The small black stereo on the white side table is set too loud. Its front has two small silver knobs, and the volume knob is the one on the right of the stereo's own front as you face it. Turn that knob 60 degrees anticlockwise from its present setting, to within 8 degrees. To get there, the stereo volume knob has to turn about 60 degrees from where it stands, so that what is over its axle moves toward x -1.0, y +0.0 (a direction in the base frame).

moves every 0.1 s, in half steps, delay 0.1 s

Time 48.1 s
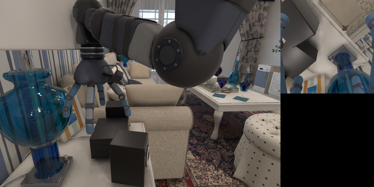C517 R474540350500600500400500493150t500414647i586500647m500586647r414500647e520497305

hold
B500495500
B500484500
B500469500
B500456500
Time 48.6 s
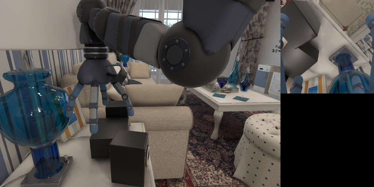C517 R478540350500600500400500493150t500414647i586500647m500586647r414500647e522497306

B500447499
B500443499
B500445500
B500452500
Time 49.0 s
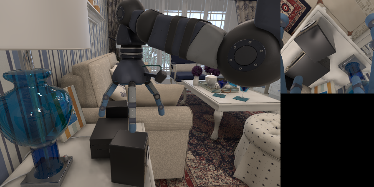C517 R502540352500600500400500493150t500414647i586500647m500586647r414500647e544497307

B500464500
B500479500
hold
hold
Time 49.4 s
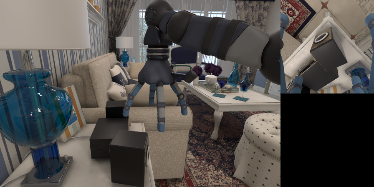C517 R516540353500600500400500493150t500414647i586500647m500586647r414500647e561497308

hold
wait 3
Ri501500499r499500499
Ri508500497r492500497
Ri517500492r483500492
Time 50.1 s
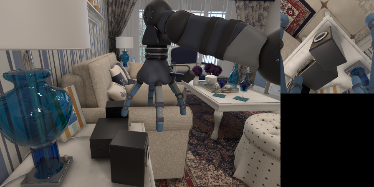C517 R515540353500600500400500493150t500414647i586500647m500586647r414500647e560497308

Ri524500486r476500486
Ri519500487r481500487
Ri514500489r486500489
hold
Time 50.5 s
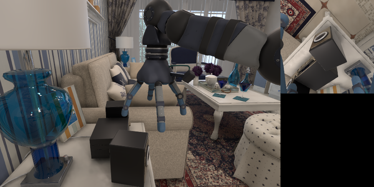C517 R515540353500600500400500493150t500414647i607500635m500586647r393500635e560497308

hold
hold
R497498512502496501500t500503500m500498500
R492496528506492502500t500506500m500494500
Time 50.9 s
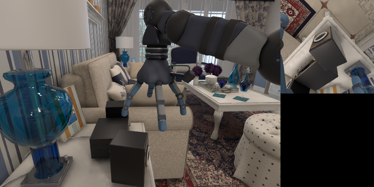C517 R515540353500600500400500493150t500414647i614500629m500586647r386500629e560497308

R485494545511486502500t500509500m500491500
R481492559512482503500t500510500m500490500
R478488571516478505500t500510500m500489500
R475484579518474505500t500507500m500489500
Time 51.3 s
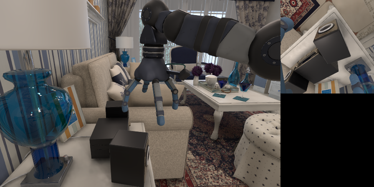C517 R512539362498600506401499483137t500423647i614500629m500577647r386500629e558496313

R477482580518472505500t500506500m500489500
R478478579518472505500t500505500m500489500
R480478575518472505500t500506500m500489500
R480476575518472505500t500507500m500489500
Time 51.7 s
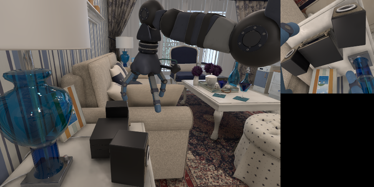C517 R507535380492598518407500463115t500433647i614500629m500564647r386500629e555491321

R482474572517472504500t500508500m500489500
R484472570517474504500t500508500m500489500
R484472566516472505500t500508500m500488500
R485470564516472505500t500508500m500488500
